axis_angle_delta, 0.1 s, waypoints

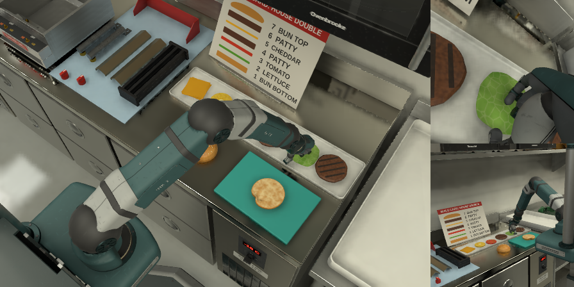R 669 -190 4, -12 4 -99, 94 -32 -13, 26, tips 16 18 106, 16 75 107, 6 43 75. Base. Camera -46 -446 1207, 42 35 -84, 61 -79 -3

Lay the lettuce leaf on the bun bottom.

position: 1.3 0.0 0.0; rotation: 0.56 0.77 0.31 0.1; thumb: 0.0 0.0 0.0; index: 0.0 0.1 0.0; middle: 0.0 0.0 -0.1
base: 0.0 0.0 0.1
